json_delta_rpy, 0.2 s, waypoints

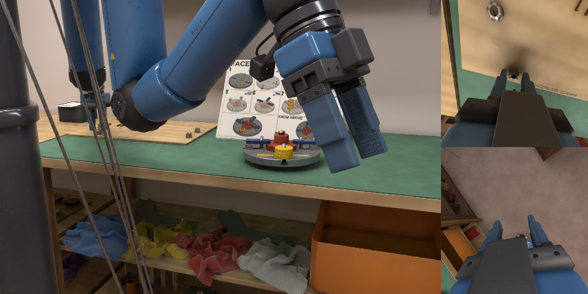R 195 -574 226, 14 -43 -89, -95 -31 0, 57. L 177 607 36, 0 0 -100, 75 -66 0, 33. Base. Camera -117 -852 337, 46 85 -26, 88 -48 -1

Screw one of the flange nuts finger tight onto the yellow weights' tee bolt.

{"right": {"position": {"x": 0.1, "y": -0.2, "z": 0.0}}, "left": {"position": {"x": 0.1, "y": 0.0, "z": -8.2}, "rotation": {"roll": 0.1, "pitch": 0.0, "yaw": -0.2}}, "base": {"forward": 0.0, "left": 0.1, "turn_left": 0.0}}
